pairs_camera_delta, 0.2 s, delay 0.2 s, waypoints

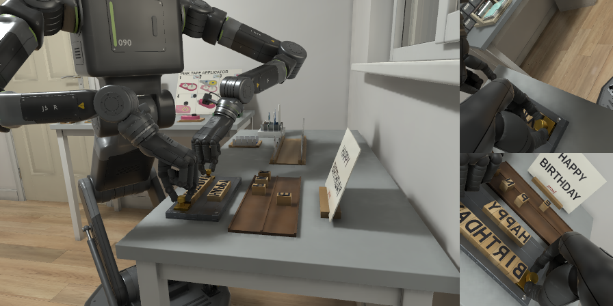R -99 88 680, 4 97 25, 100 -3 -5, 4, tips 15 32 124, 16 60 125, 7 44 69, -10 40 61, -21 39 55. L -58 40 855, 4 97 25, 70 -20 68, 4, tips 15 -32 124, 16 -60 125, 7 -44 70, -10 -40 62, -21 -39 56. Base. Camera 292, -4 -97 -25

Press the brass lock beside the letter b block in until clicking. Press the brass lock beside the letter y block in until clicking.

R: position x=+0 y=-3 z=+0 grip=-4 thumb thumb_x=+1 thumb_y=+11 thumb_z=-3 index index_x=+2 index_y=-12 index_z=-4 middle middle_x=+0 middle_y=+0 middle_z=-3 ring ring_x=+0 ring_y=+1 ring_z=-4 little little_x=+0 little_y=+1 little_z=-3 | L: position x=+1 y=-3 z=-1 grip=-4 thumb thumb_x=+1 thumb_y=-9 thumb_z=-3 index index_x=+2 index_y=+11 index_z=-4 middle middle_x=+0 middle_y=+0 middle_z=-4 ring ring_x=+0 ring_y=+0 ring_z=-4 little little_x=+0 little_y=-1 little_z=-3 | base forward=+0 left=+0 turn_left=+0.0
